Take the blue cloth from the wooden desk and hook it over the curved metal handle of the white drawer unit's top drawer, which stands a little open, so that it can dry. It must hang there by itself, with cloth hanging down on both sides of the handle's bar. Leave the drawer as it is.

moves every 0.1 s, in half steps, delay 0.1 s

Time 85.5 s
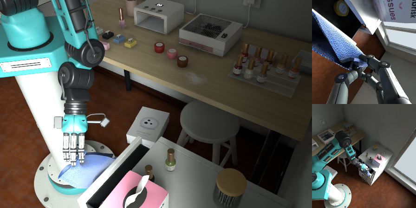C542 R442647358495574433521435427001t500497621i519497620m500512625r481491617

hold
R502498501504498511500
R503496505510498523500
R505494507513500526500
R505494507515500527500
R503494505516498525500
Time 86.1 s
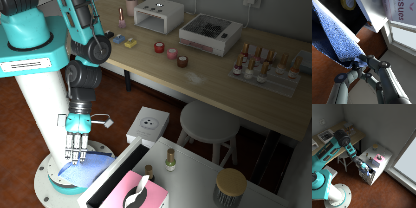C542 R443646359484578439531446422001t500497621i519497620m500512625r481491617

R503494505517498524500
R503494505521498522500
R503496505521498519500
R502498504513498513500
hold
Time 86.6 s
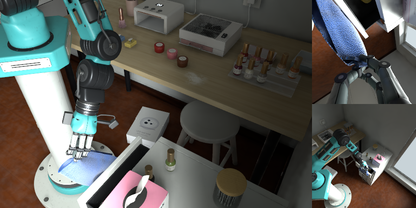C542 R444645361469583453542467415001t500497621i519497620m500512625r481491617

hold
hold
hold
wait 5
R495500491502500501500
R491502483503498502500
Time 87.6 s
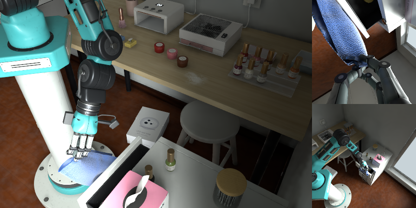C542 R444645361469583454543469415001t500497621i519497620m500512625r481491617

R489504479503496502500
R489504481503498502500
R494502488
hold
hold
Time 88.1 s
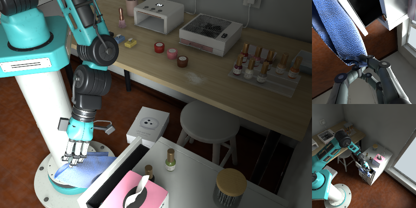C542 R441646357468583455544471415001t500497621i519497620m500512625r481491617

hold
hold
hold
hold
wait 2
R509488512500504503500
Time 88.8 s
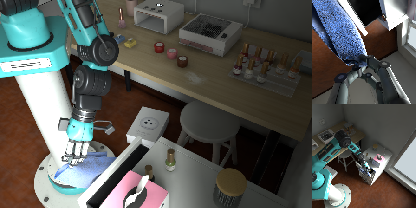C542 R441646357468583455544471415001t500497621i519497620m500512625r481491617

R518476522499508504500
R523472526498508506500
R523472526498510506500
R523472526498510506500
R524472524497510508500
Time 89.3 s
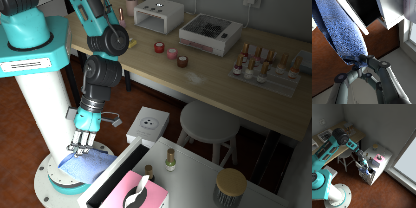C542 R446640362462582456540472413001t500497621i519497620m500512625r481491617

R527476524497510508500
R531482525496510505500
R533486526498510506500
R535488523497512508500
R537490521497512508500
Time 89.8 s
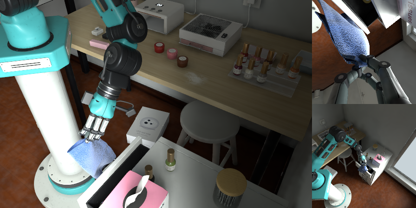C542 R454634369453578458533472410001t500497621i519497620m500512625r481491617

R532492520498508506500
R519496512499504504500
R506498502499502502500i500494497
hold
R500500500
